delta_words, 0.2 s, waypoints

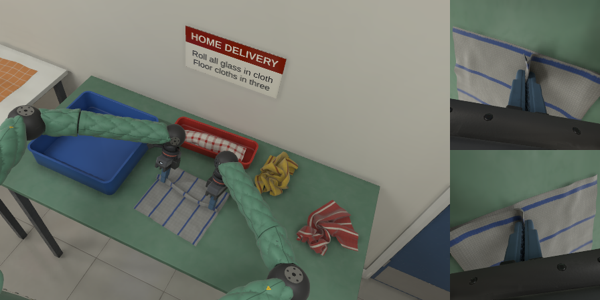R 50 1262 734, -20 92 -34, -47 -39 -79, 2. L -148 1262 850, -19 92 -34, 47 39 79, 3. Camera 2140, 6 78 63, 100 -8 0

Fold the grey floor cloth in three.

R right 2 away 1 tipnear 12 tipleft 7 open 1 L right 2 away 3 tipnear 12 tipleft 7 open 1
